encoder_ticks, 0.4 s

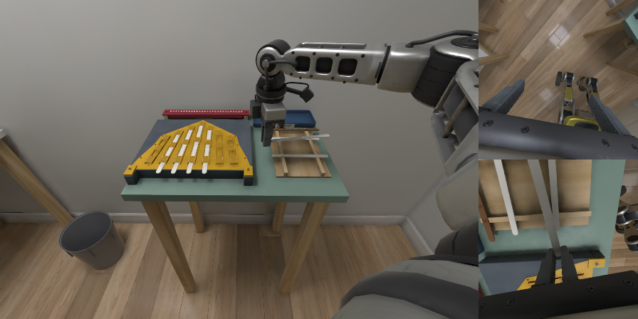R joints 99 60 -103 90 -86 85 -38, 475 -349 79, 0 -1 -100, -92 38 -1, 11. L joints 147 59 -110 109 -53 109 -129, 331 270 321, 0 0 -100, 0 -100 0, 110. Torso joints 384. Base. Head -31 41. Camera 112 -44 415, 64 -39 -66, -52 -85 0
3176,2733,881,3074,1071,3019,1613,11,3720,2719,793,3284,1440,3285,576,110,384,0,0,2048,1693,2515

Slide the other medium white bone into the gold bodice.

3203,2741,857,3204,1075,3006,1536,0,3721,2719,793,3283,1440,3286,575,110,383,0,0,2048,1693,2515
